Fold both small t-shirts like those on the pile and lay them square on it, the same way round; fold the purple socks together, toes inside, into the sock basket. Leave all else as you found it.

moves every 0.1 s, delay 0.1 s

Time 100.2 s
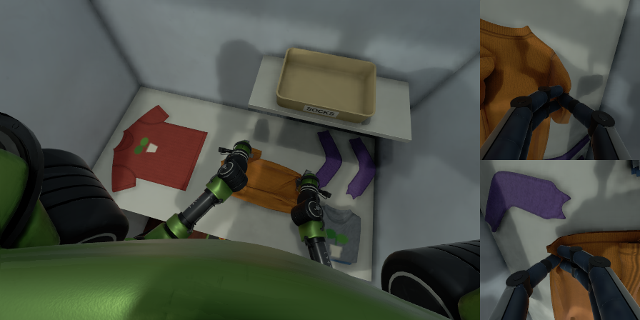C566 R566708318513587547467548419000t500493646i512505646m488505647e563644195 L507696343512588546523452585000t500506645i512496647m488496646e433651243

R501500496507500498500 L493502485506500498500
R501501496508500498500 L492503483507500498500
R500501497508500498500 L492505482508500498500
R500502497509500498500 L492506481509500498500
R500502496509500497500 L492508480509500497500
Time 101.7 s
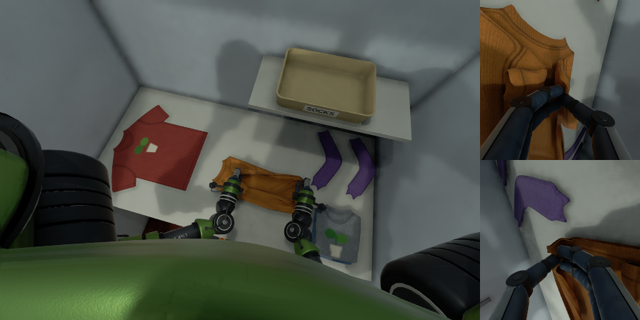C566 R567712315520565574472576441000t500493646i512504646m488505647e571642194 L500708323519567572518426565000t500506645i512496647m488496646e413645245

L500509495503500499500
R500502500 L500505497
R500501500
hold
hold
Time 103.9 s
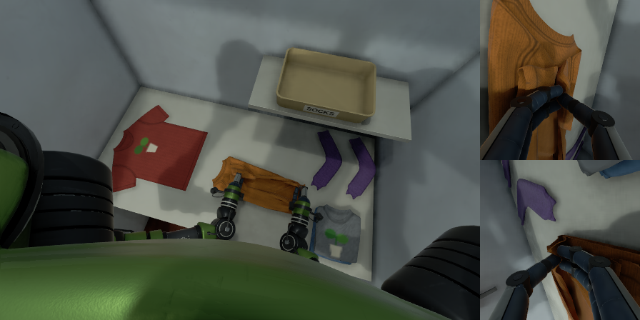C566 R564713309521559578474581447000t500493646i512504646m488505647e582641197 L501712321520564574517424562000t500506645i512495647m488496646e414646249

R499499500t500526483i500482489m500481489 L500499499t500475484i500521488m500518489
R499498499t500509493i500497496m500496496 L499498499t500493494i500504495m500503496
R499497498t500487499i500515500m500514500 L499497499t500513500i500486499m500485500
R499497498t500479500i500521501m500520500 L499497499t500520501i500479500m500484500
R499497498t500477501i500523501m500522501 L500497499t500524502i500477501m500477501
R500497498t500487501i500513501m500513501 L500497499t500514501i500487501m500486501
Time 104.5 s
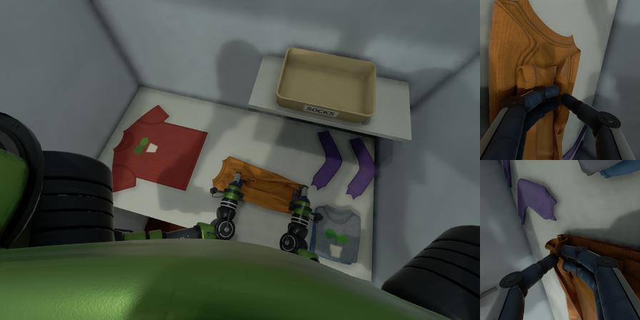C566 R564713308521559578474581447021t500480645i512518646m488518646e583641198 L500711320520564574517424562019t500519645i512482646m488484646e414646249

R500496498t500496500i500504500m500505500 L500497499t500505500i500496500m500493500
R500497498 L500497499
R499497498t500501500m500499500 L500497499t500499500
hold
hold
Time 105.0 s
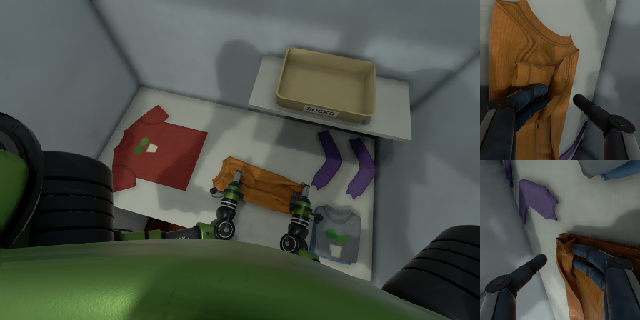C566 R564711308521559578474581447037t500472645i512526647m488526647e585640197 L501710320520564574517424562037t500528645i512474647m488474646e413646249

R500499500
hold
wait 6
R499498497497500501500 L498497496498500501500
R497497493494501502500 L497495492495500502500
R495495490490501504500 L496492488491500502500
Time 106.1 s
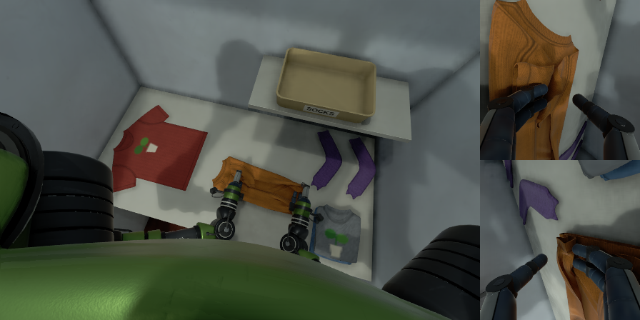C566 R564711307521560577474580446036t500473645i512526647m488526647e586640197 L500709319520565573517424563036t500527645i512474647m488474646e412645250

R494494487488501505500 L495491487489500503500
R495492487485502506500 L494490488488498502500
R494490487484503507500 L494488489487496501500
R494488488484505508500 L493487491486494500500
R493486489484506508500 L492486492486493499500
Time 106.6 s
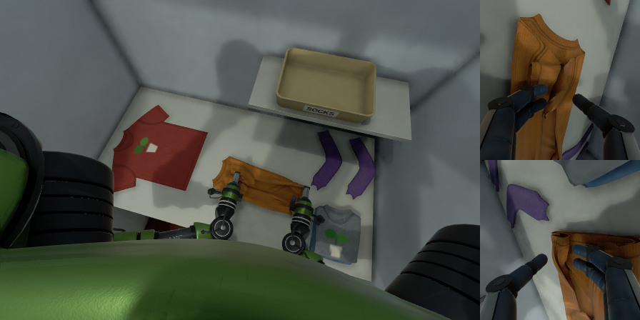C566 R562708302518574564466566433036t500473645i512526647m488526647e592636194 L498706314516576563517435574036t500527645i512474647m488474646e407643249

R493485489484506508500 L491485493486493499500
R494484490483506509500 L491485494486493499500
R494483491484507509500 L490485495486492499500
R495482493484507508500 L490485496486492499500
R495482494485506508500 L490485498487493499500
